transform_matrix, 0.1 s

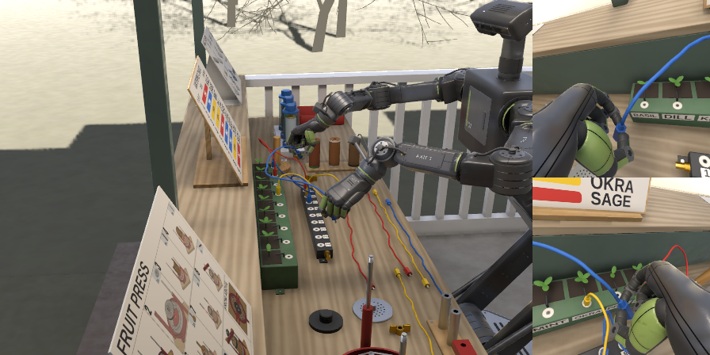R 628 -142 198, 22 26 -94, 77 -64 0, 2, tips 17 35 105, 18 58 108, 7 46 63, -10 44 56, -22 42 50. L 582 284 194, 16 -27 -95, -87 -49 -1, 3, tips 18 -34 107, 19 -58 108, 7 -45 62, -10 -43 55, -22 -42 50. Base. Camera 814 1607 886, -4 -92 -40, -100 5 -2
right matrix: 0.600 0.770 0.217 0.628 0.725 -0.638 0.260 -0.142 0.338 0.001 -0.941 0.198; gripper: 0.002; thumb: 0.017 0.035 0.105; index: 0.018 0.058 0.108; middle: 0.007 0.046 0.063; ring: -0.010 0.044 0.056; little: -0.022 0.042 0.050
left matrix: 0.464 -0.871 0.164 0.582 -0.829 -0.492 -0.267 0.284 0.313 -0.012 -0.950 0.194; gripper: 0.003; thumb: 0.018 -0.034 0.107; index: 0.019 -0.058 0.108; middle: 0.007 -0.045 0.062; ring: -0.010 -0.043 0.055; little: -0.022 -0.042 0.050
base: 0.000 0.000 0.000

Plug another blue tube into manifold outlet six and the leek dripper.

right matrix: 0.677 0.664 0.317 0.655 0.605 -0.748 0.274 -0.085 0.419 0.007 -0.908 0.195; gripper: 0.000; thumb: 0.019 0.054 0.094; index: 0.022 0.038 0.095; little: -0.021 0.041 0.051
left matrix: 0.578 -0.771 0.267 0.585 -0.707 -0.637 -0.308 0.272 0.407 -0.011 -0.913 0.200; gripper: 0.000; thumb: 0.019 -0.049 0.098; index: 0.021 -0.044 0.100; ring: -0.011 -0.043 0.055
